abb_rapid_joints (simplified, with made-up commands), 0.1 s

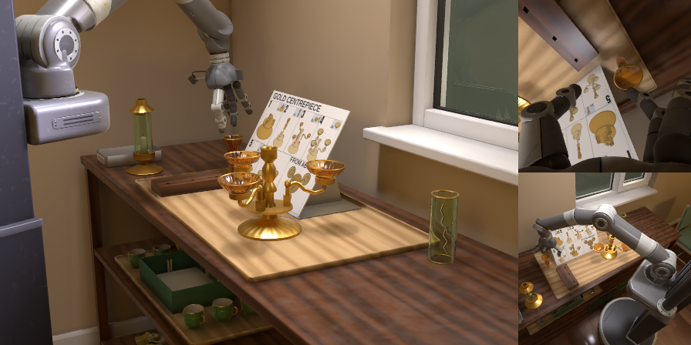R joints -16 59 3 63 -30 68 -23, 746 184 965, 5 -11 -99, 88 47 -1, 79, tips 0 -54 176, 30 122 159, 0 49 178, -30 123 158. Torso joints 865. Base. Camera -715 -1387 1374, 69 68 -26, 70 -71 -1
MoveAbsJ [-16.0,59.1,3.2,63.2,-29.9,67.5,-22.6], v10, fine, tool0;
g_MoveTo 79.4;
Set_thumb [0.0,-53.5,175.9];
Set_index [30.3,122.3,159.2];
Set_middle [0.0,49.2,177.8];
Set_ring [-30.3,123.4,158.3];
Set_torso [864.9];
Set_base [0.0,0.0,0.0];

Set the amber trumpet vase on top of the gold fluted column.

MoveAbsJ [-17.9,65.9,2.8,51.2,-31.0,73.1,-24.2], v500, fine, tool0;
g_MoveTo 79.7;
Set_thumb [0.0,-52.5,176.1];
Set_index [30.3,125.1,156.4];
Set_middle [0.0,50.1,177.7];
Set_ring [-30.3,125.3,157.2];
